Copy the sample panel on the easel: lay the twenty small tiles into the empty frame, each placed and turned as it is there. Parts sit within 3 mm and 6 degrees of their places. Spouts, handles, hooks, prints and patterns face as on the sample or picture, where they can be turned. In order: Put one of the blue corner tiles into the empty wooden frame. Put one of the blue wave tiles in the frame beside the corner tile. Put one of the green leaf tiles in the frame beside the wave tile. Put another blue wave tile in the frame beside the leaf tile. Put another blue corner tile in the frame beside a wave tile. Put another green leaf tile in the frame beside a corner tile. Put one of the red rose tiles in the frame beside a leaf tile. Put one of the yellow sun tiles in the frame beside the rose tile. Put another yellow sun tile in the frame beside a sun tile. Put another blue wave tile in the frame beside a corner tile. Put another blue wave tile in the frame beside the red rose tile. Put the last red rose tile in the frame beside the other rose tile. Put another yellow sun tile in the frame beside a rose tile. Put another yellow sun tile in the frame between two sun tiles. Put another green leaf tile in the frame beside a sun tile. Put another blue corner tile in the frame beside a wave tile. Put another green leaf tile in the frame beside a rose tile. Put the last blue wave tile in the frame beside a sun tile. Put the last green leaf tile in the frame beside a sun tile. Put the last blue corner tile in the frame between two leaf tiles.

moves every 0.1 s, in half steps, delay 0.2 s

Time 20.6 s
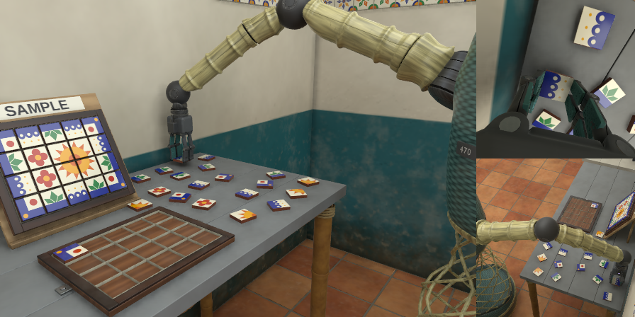C516 R445588578500600500582500443049e545466556

R504470370
R504484357
R504494355499502498500
R503498353
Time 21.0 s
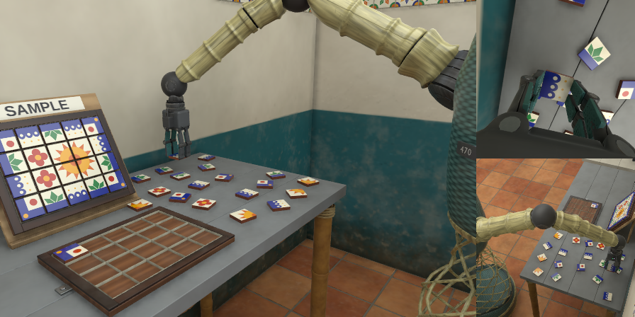C516 R445581552499600500582501443049e544454543

R503500353
R501498354500502500500
R499498352
R495498354498502501500
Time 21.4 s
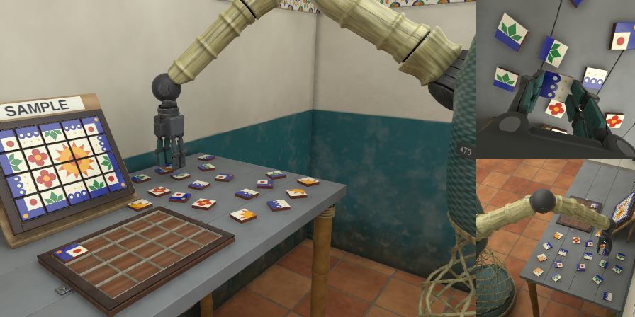C516 R446581520500600501581500441049e540448524

R490500353498502501500
R487498356
R483498355500502500500
R477498357
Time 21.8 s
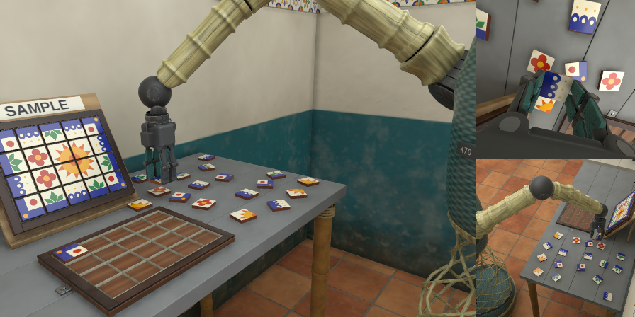C516 R444581488500600500580500440049e535447504

R471500356498502501500
R463500359
R457502360498502501500
R452504364
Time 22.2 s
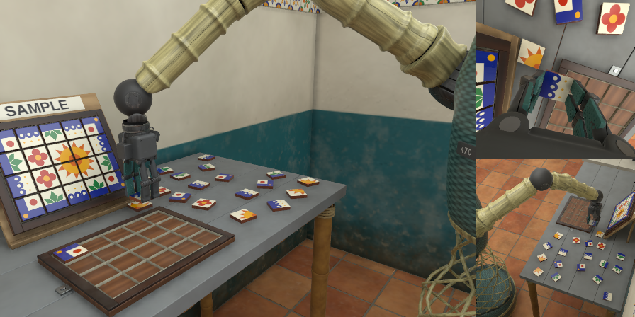C516 R437581457500600500579500439049e531453484

R452510379501502502500
R456514398
R467516428
R480516460
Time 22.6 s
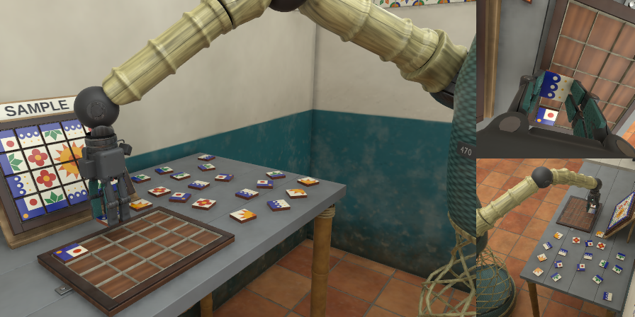C516 R427583430500600501579500438049e526467466

R490510486
R497504497
R500502500
hold
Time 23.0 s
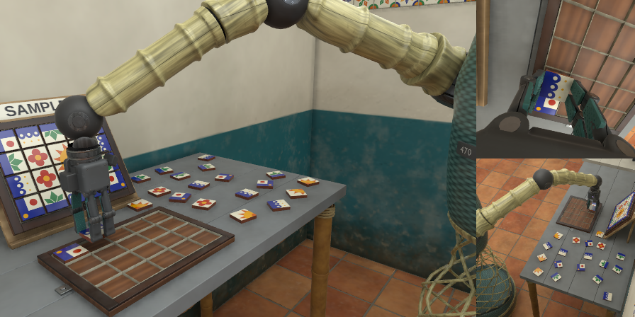C516 R424586425500600500579500438049e524473462

hold
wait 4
R501500502
hold
hold
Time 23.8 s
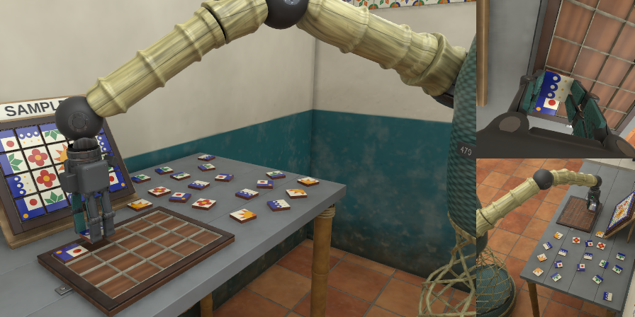C516 R424586425500600500579500438049e524473462

hold
R498506501
R496514501500502500500
R496520501
R496518499
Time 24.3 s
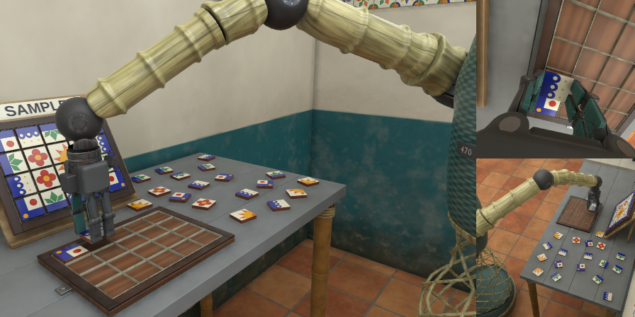C516 R424588425500600500578500438049e524474462

R498514499
R500510500
hold
R501502502500500500514
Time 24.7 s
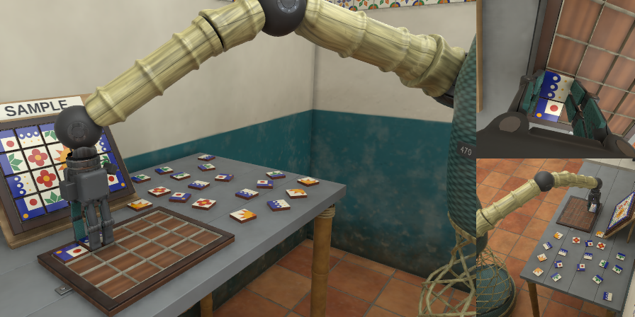C516 R423591425500600500578500438049e523477462

hold
hold
hold
R501498498
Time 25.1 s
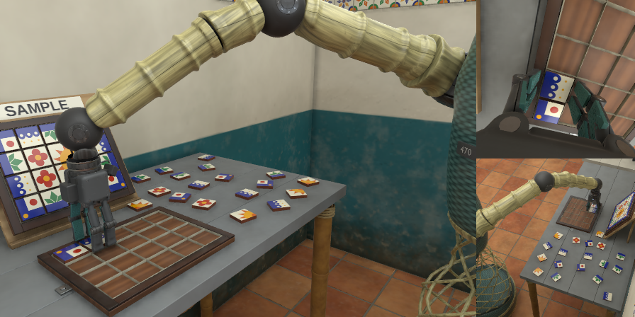C516 R423591425500600500578500438064e523477462

hold
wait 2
R500492500
R501484502
R506472513
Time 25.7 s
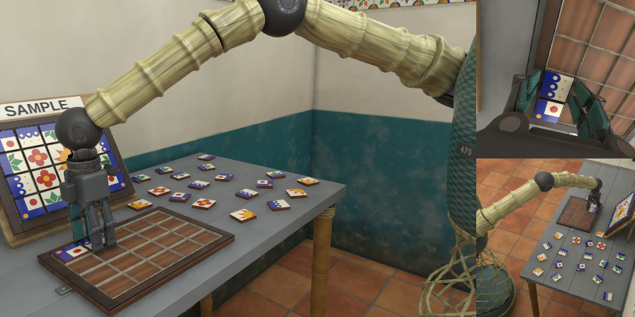C516 R423591425500600500578500438064e523477462

R515466529
R526464559500502500500
R536468587
R545478610500504500500
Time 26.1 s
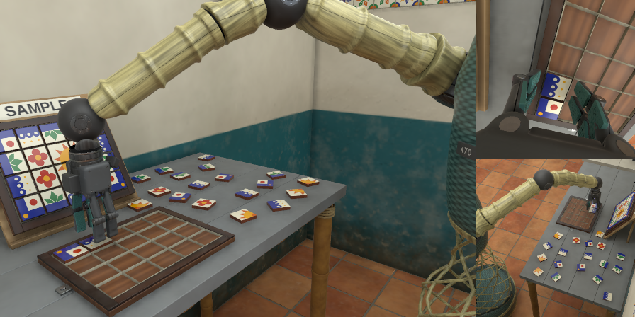C516 R425585430500600500578501437064e525468467

R547488626499504498500e521436588
R544496631499504498500e519450592
R541500634499504498500
R537500635502504499500
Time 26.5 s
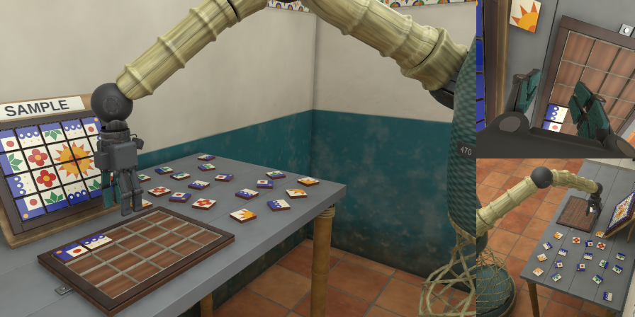C516 R435581454499600500576500435064e530454485

R531498635502504499500
R525498634499504498500
R519500638499504498500
R513500638502504499500
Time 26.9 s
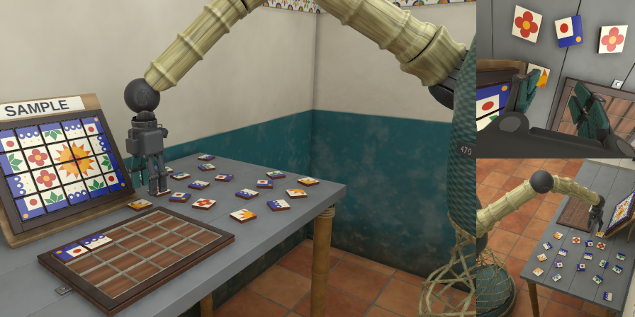C516 R442581484499600500574500433064e535448503

R511500636502504499500
R510500635502504499500
R510506635500504500500
R514516625500504500500
